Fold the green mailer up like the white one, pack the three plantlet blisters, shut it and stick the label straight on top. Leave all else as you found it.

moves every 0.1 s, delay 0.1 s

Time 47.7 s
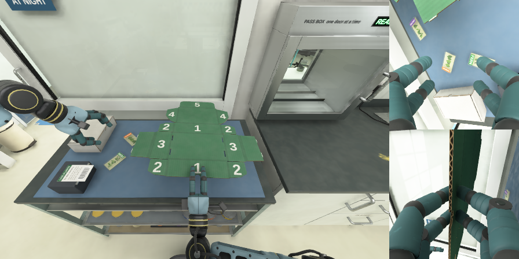C545 R503618313499473596500596527000t519496631i519509630m481507630r481494631e577622244 L413596339524589538461544420055t518536631i519464631m481465631r481535631e374555246 E500545

B498500500
B488497500
B472493501
B458489502
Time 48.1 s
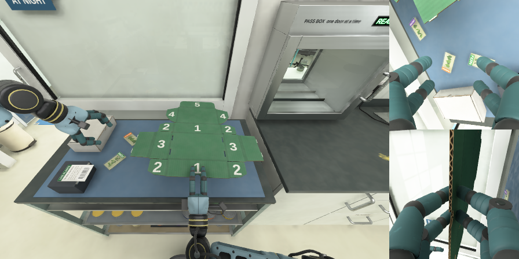C545 R503618313499473596500596527000t519496631i519509630m481507630r481494631e577622243 L414596338524590537461544419055t518536631i519464631m481465631r481535631e375555245 E500545

R503497491 B453488502
B457489502
B469492501
B486496501
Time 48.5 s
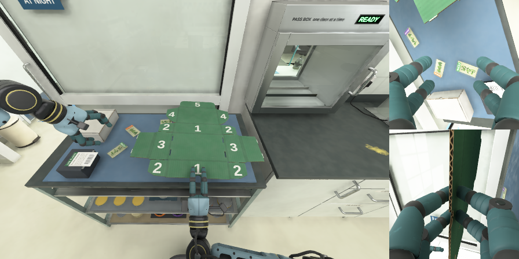C544 R503618313499472596500596528000t519496631i519509630m481507630r481494631e577622246 L414595339524589538460545420055t518536631i519464631m481465631r481535631e374555248 E500545

hold
hold
hold
hold
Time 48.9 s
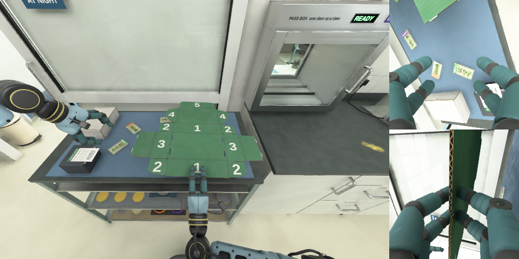C545 R502618313499473596500596527000t519496631i519509630m481507630r481494631e577622244 L414596339524590537461544419055t518536631i519464631m481465631r481535631e375555246 E500545

hold
hold
hold
hold
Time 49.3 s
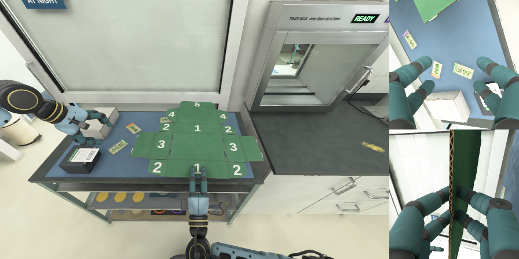C545 R503618313499473596500596527000t519496631i519509630m481507630r481494631e577622245 L413595339524589538461545420055t518536631i519464631m481465631r481535631e374555247 E500545

hold
hold
hold
L502514502497486491500
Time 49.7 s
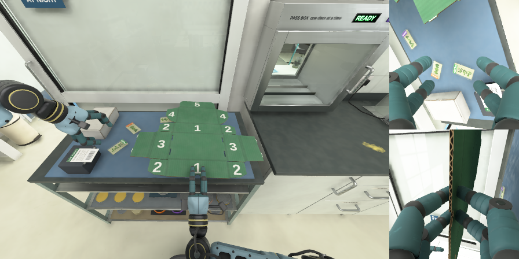C545 R503618313499473596500596527000t519496631i519509630m481507630r481494631e577622244 L414596339524589538461544420055t518536631i519464631m481465631r481535631e374555246 E500545

R501500499500500500500 L503531507495472483500t500501500i500499500m500499500r500501500
L503545511492459475500
L502549511491455473500
R501499499 L502550511491453472500m500499500r500501500
